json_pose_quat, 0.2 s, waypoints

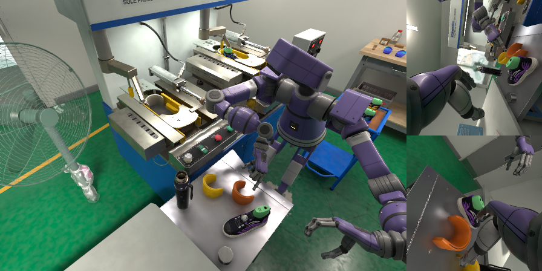R 462 15 114, 45 -27 -85, 50 87 -1, 71, tips 15 -12 123, 15 105 124, 6 43 74, -10 40 66. L 606 332 251, 66 -38 -64, 17 92 -36, 57, tips 15 -11 124, 21 -83 125, 4 -83 125, -12 -84 122. Camera 1021 241 887, -53 -50 -68, -71 71 3
{"right": {"position": [0.462, 0.015, 0.114], "rotation": [0.264, 0.246, 0.930, -0.074], "gripper": 0.071, "thumb": [0.015, -0.012, 0.123], "index": [0.015, 0.105, 0.124], "middle": [0.006, 0.043, 0.074], "ring": [-0.010, 0.040, 0.066]}, "left": {"position": [0.606, 0.332, 0.251], "rotation": [0.369, 0.012, 0.906, -0.205], "gripper": 0.057, "thumb": [0.015, -0.011, 0.124], "index": [0.021, -0.083, 0.125], "middle": [0.004, -0.083, 0.125], "ring": [-0.012, -0.084, 0.122]}}

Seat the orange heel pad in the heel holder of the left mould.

{"right": {"position": [0.437, 0.034, 0.097], "rotation": [0.227, 0.221, 0.947, -0.052], "middle": [0.006, 0.044, 0.074], "ring": [-0.010, 0.041, 0.065]}, "left": {"ring": [-0.012, -0.083, 0.122]}}
